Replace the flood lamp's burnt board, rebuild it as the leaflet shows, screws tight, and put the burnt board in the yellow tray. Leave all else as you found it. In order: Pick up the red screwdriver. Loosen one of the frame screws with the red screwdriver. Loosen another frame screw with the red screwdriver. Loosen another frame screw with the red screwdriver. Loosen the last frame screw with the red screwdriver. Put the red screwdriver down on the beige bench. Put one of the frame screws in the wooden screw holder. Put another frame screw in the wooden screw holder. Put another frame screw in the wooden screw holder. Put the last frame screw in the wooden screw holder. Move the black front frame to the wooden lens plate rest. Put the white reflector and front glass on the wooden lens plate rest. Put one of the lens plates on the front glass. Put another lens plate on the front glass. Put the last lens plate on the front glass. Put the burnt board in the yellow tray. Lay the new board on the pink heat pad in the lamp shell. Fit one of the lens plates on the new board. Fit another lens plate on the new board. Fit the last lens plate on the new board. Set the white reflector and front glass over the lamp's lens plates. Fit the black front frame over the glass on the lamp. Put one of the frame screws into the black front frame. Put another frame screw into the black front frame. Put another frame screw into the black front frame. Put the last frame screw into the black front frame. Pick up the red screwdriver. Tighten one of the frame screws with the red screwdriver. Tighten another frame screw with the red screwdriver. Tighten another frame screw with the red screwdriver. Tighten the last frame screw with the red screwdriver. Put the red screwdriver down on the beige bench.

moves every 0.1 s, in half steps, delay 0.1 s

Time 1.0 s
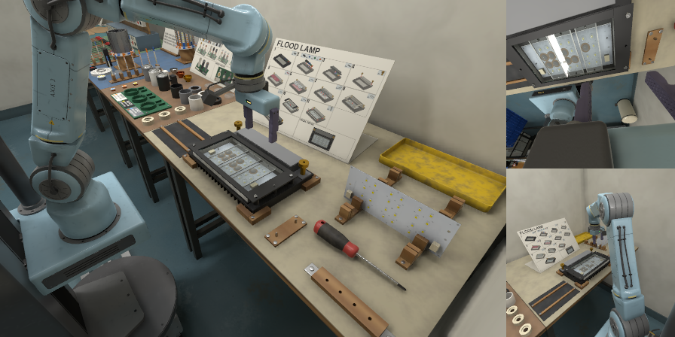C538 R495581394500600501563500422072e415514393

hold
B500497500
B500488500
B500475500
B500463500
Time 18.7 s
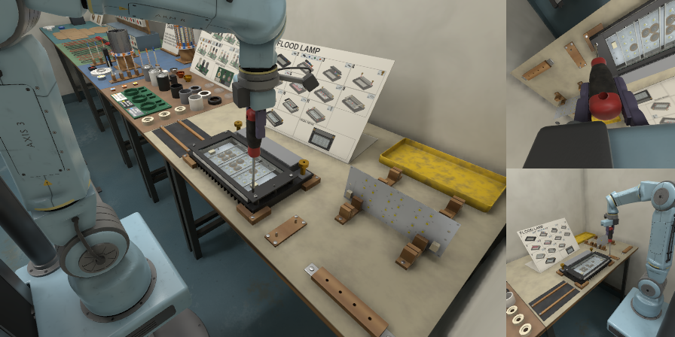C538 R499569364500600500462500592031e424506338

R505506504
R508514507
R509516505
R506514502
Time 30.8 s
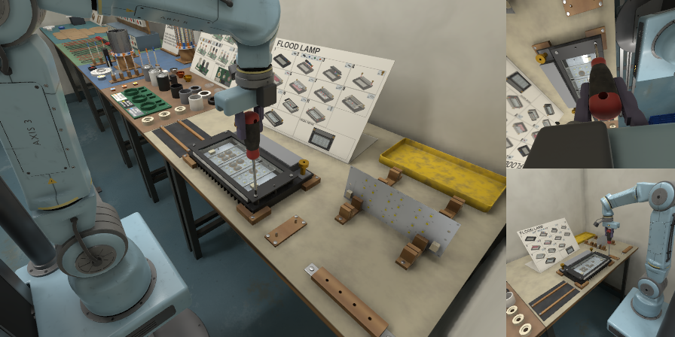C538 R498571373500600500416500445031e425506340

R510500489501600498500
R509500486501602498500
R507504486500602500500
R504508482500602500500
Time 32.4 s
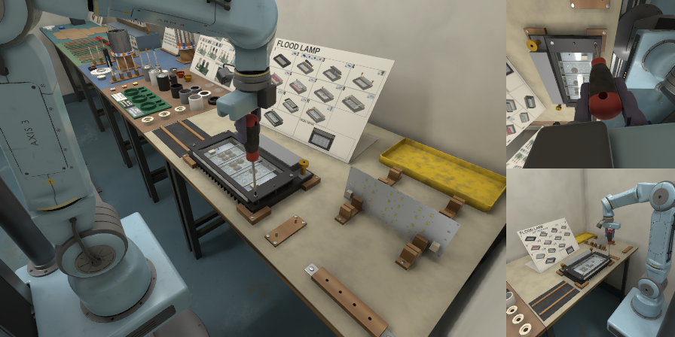C538 R496572373500600501447501415031e424506339

R486504493500400500500
R486504491500400500500
R489504490498402499500
R492504486498402499500
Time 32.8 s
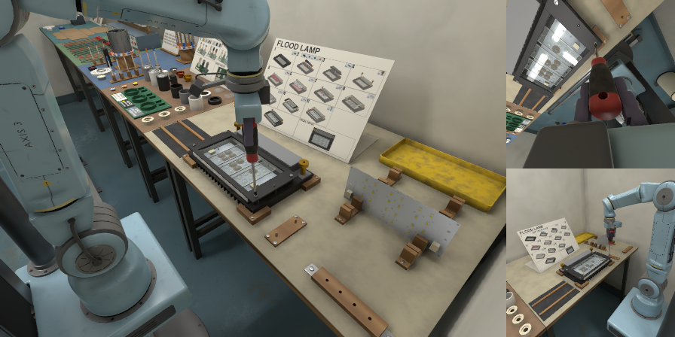C538 R493572371500600501518501402031e421506338

R495504485500406500500
R499504485500404500500
R501504485499404497500
R503504486499404497500
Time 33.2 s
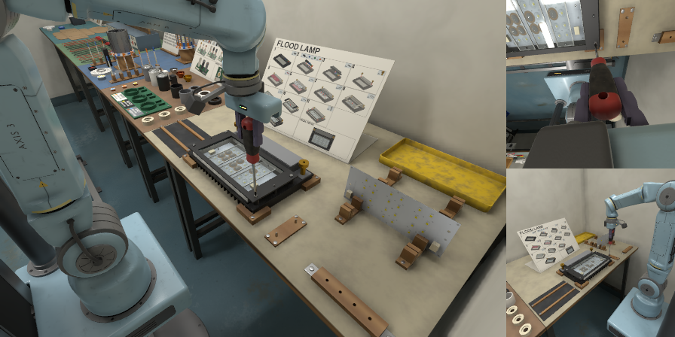C538 R492572368499600501578501437031e419506336

R506504485501404498500
R509504486500404500500
R510504489499402497500
R512504491499404497500
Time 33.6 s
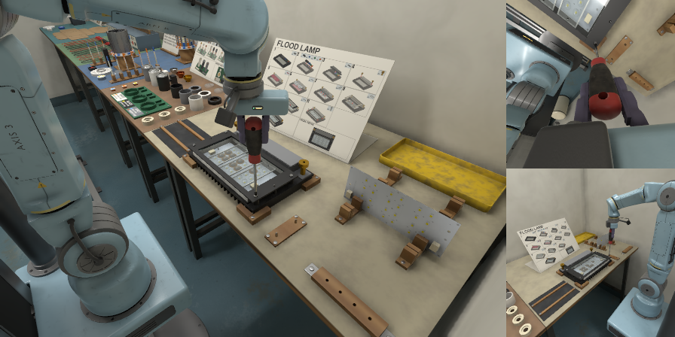C538 R493572365499600500600501504031e420506336

R514504492501404498500
R517504495500406500500
R515504499500412500500
R511504500501444498500
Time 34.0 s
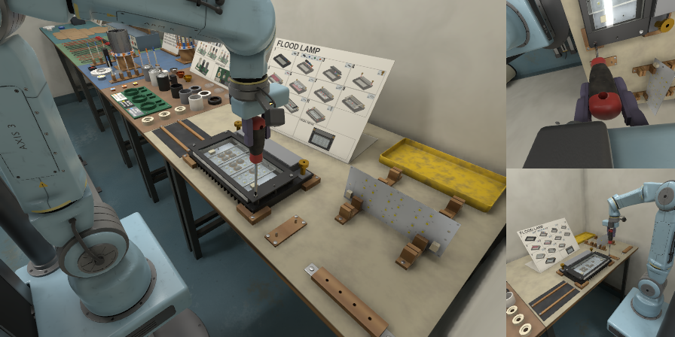C538 R496572363500600500573500568031e421506336

R503504499501480498500
hold
hold
R495500502501536498500
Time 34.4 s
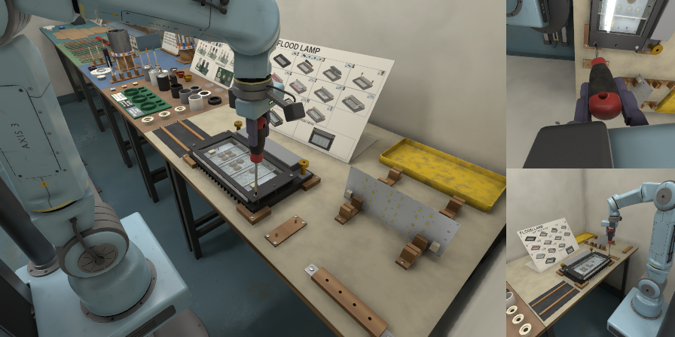C538 R497572363500600500555500584031e422506337

R488494504501576498500
R485492505501590498500
R486494508501594498500
R486498508500594500500
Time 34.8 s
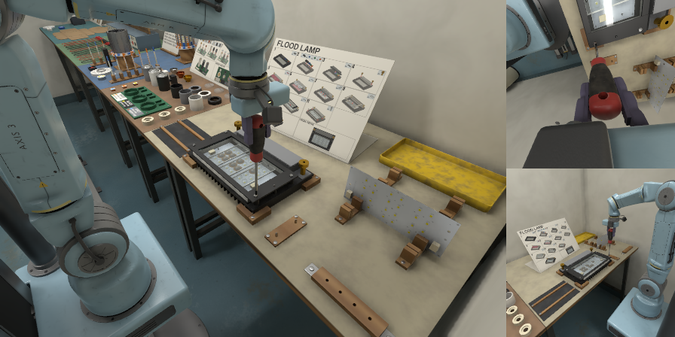C538 R495571364500600500586500551031e420506336

R490500511500592500500
R491500514500594500500
R494500515500594500500
R497498514500594500500
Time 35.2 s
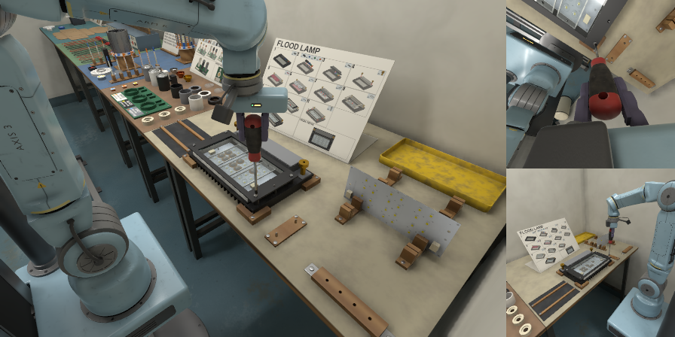C538 R493571366500600500598500482031e419506335

R499500515500592500500
R501500515500592500500
R505500517500592500500
R508500514500592500500
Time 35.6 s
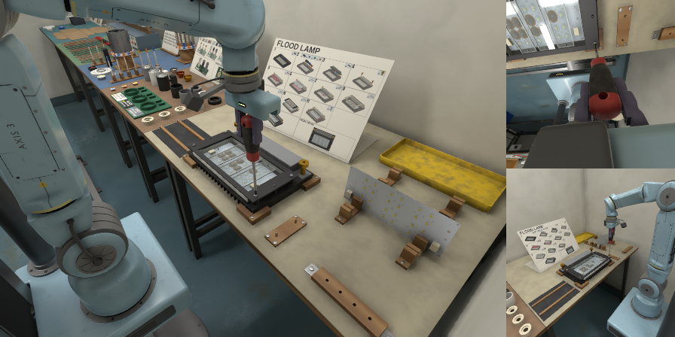C538 R492571369500600500563500422031e419506336

R510500512500594500500
R511500510500596500500
R514500509500596500500
R515500506501598498500
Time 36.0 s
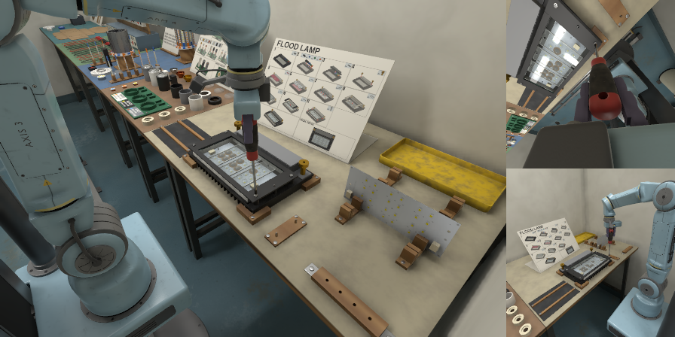C538 R494571372500600500496500400031e422506338

R516500502501600498500
R515500499500600500500
R516500497500600500500
R515500493501600498500
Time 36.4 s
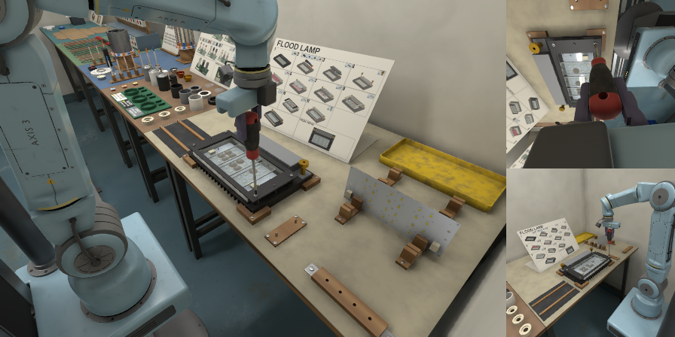C538 R498571373500600500428500430031e425506340

R514498490503602499500
R510498489502602501500
R509500486500600500500
R506504483500600500500
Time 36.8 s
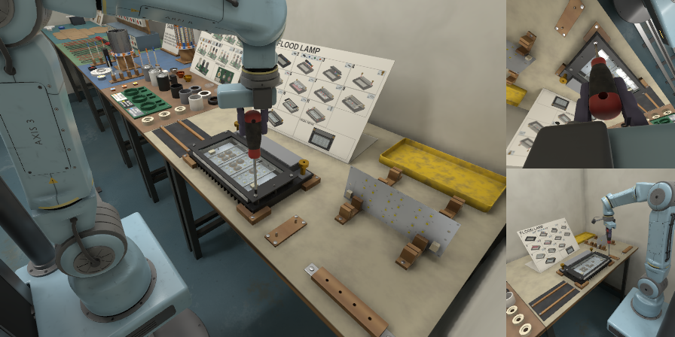C538 R501571371500600500400500501031e427506341

R504510482500602500500
R501510492500556500500
R498506506500472500500
R497504514500416500500
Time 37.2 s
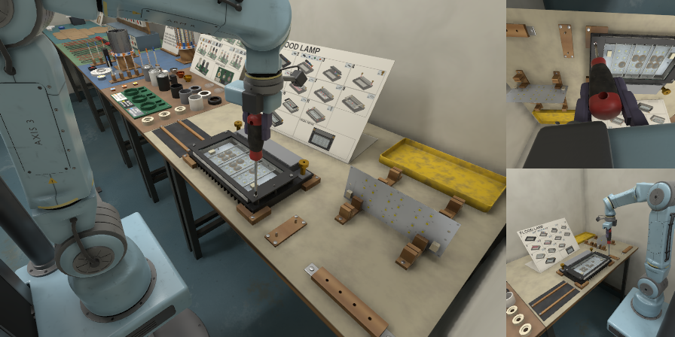C538 R502572368500600500420500560031e427506340

R494504517500400500500
R492504516500396500500
R489504513500396500500
R488504510500396500500
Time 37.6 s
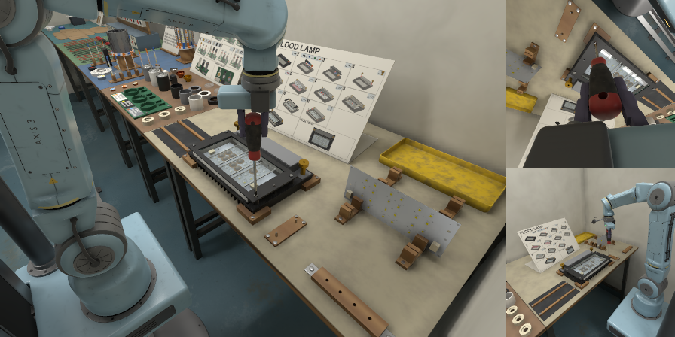C538 R500572371500600500400500495031e427506341

R486504508500396500500
R485504507500396500500
R484504503498398499500
R484504498500398500500
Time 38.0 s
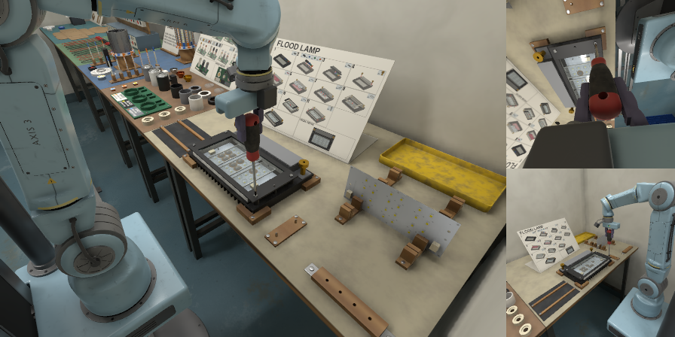C538 R497572373500600500432500427031e425506340

R484504496500398500500
R486504493498400499500
R488504491498402499500
R490504488500402500500
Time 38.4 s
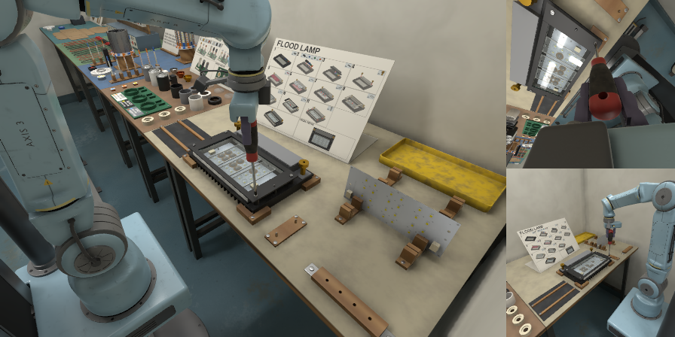C538 R494572372500600500500500400031e422506338

R492504486500402500500
R495504485498404499500
R497504486498404499500
R499504485501404498500
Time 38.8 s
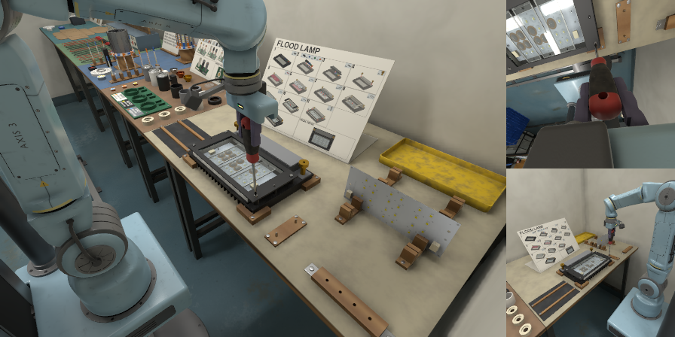C538 R492572369500600500566500425031e420506337

R504504484500406500500
R507504486500404500500
R509504488501404498500
R510504489501404498500
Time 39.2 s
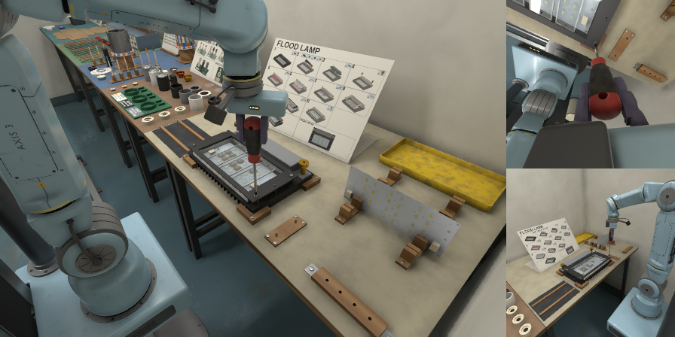C538 R493572366499600500599501486031e419506336

R512504491499404497500
R513504494501404498500
R517504495500404500500
R516504497500410500500
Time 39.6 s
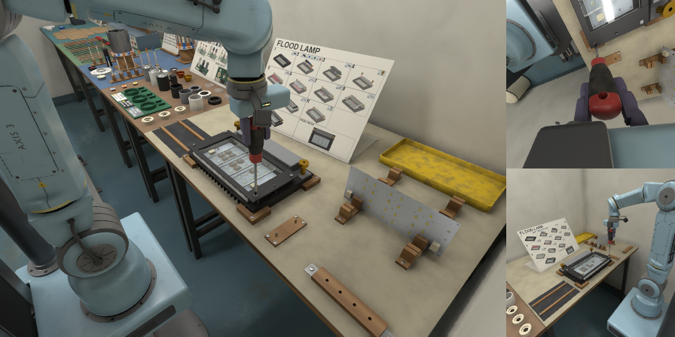C538 R495572363500600500584500554031e420506336

R509504499501444498500
hold
hold
hold
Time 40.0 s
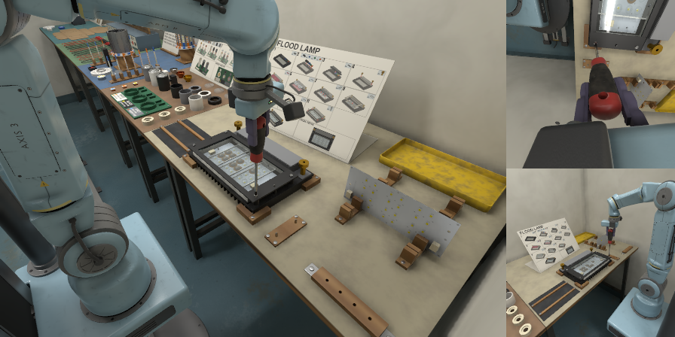C538 R497572363500600500555500584031e422506337

R495500502500536500500
R489494502501576498500
R486492503501592498500
R486494508501594498500
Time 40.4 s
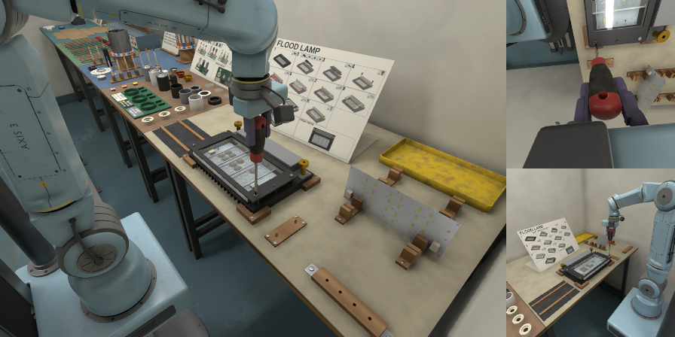C538 R496571363500600500576500565031e421506336

R488498510500592500500
R490498511500592500500
R491500512500592500500
R493500514500592500500
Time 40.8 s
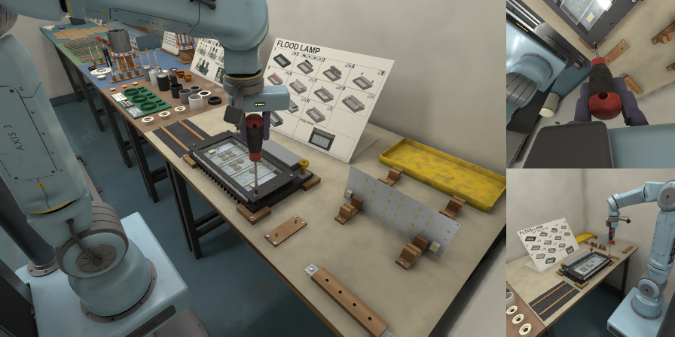C538 R493571365500600500600500499031e419506335

R496500516500592500500
R498500516500592500500
R503500514500592500500
R505500515500592500500
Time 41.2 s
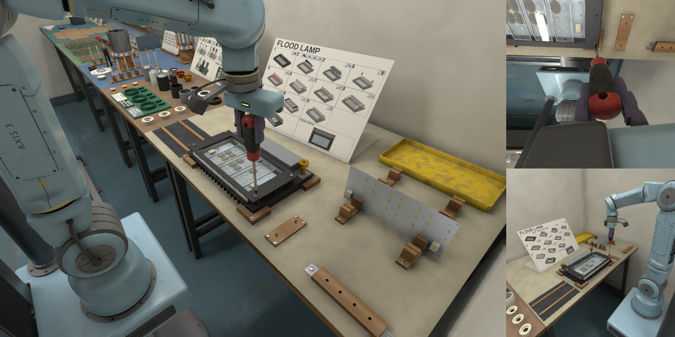C538 R492571368500600500575500434031e419506336

R508500514500592500500
R509500512500594500500
R511500510500596500500
R514500509500596500500
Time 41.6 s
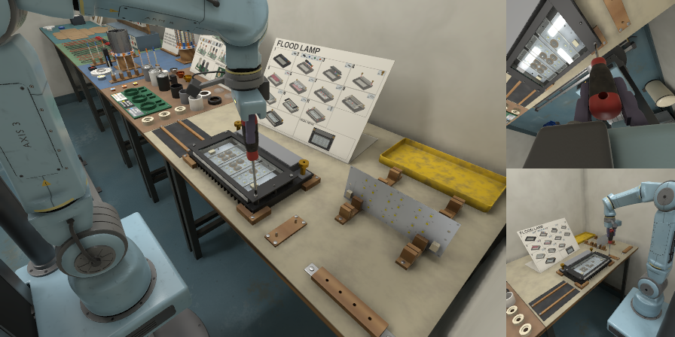C538 R493571371500600500513500401031e421506338

R515500506501598498500
R515500501501598498500
R515500499500602500500
R518500498500602500500
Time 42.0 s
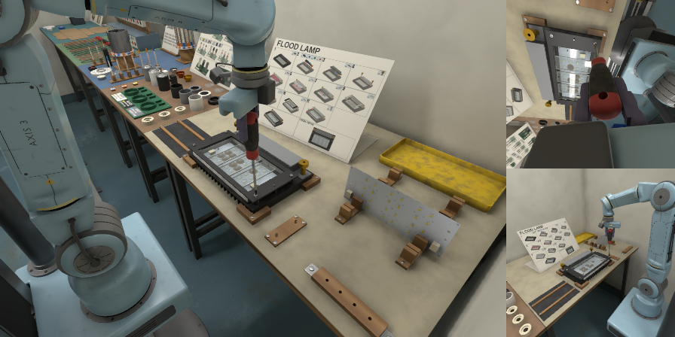C538 R496571373501600500443500418031e424506339

R517500494500600500500
R514498490503602499500
R510500489501602498500
R507500486500600500500
